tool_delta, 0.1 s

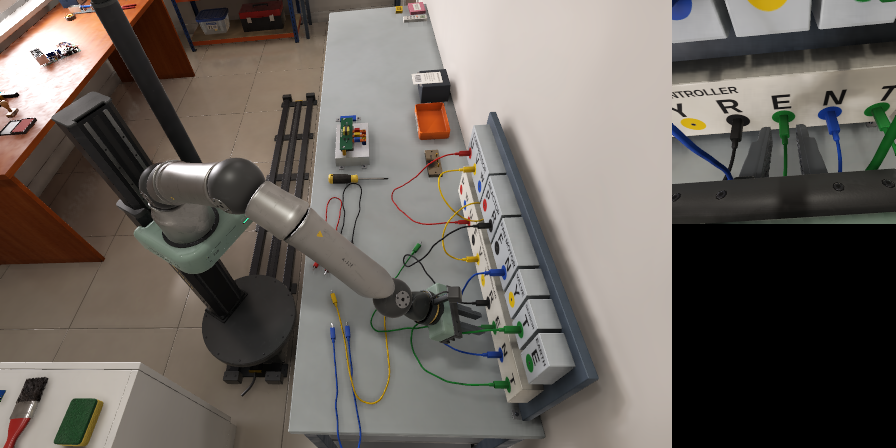R 227 792 321, 82 57 -3, -3 0 -100, 25. Base. Camera 1710, -8 79 61, 99 10 0

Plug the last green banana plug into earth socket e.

R499500457500500500500 B500500500
